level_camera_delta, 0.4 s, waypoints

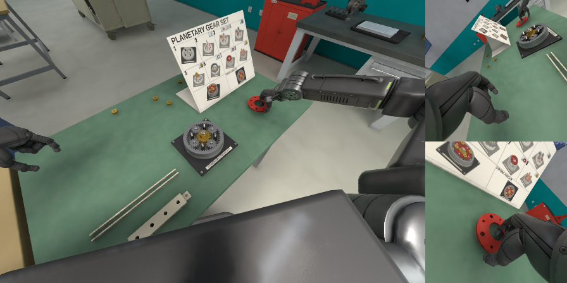R 231 456 485, 0 100 0, -23 0 97, 29, tips 13 11 105, 13 67 105, 6 37 62, -8 34 56, -18 32 50. L -397 302 150, 0 100 0, -38 0 -92, 25, tips 13 -13 105, 13 -66 105, 6 -37 63, -9 -34 55, -18 -32 50. Base. Head -13 57. Camera 483, 0 84 54, 100 0 0

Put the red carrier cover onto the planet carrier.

R500510500501500499499t500502500i500499500m500500500r500500499l500500500 L500500500500499500499t500500500i500500500m500500500r500500500l500500499 B500500500 E501500
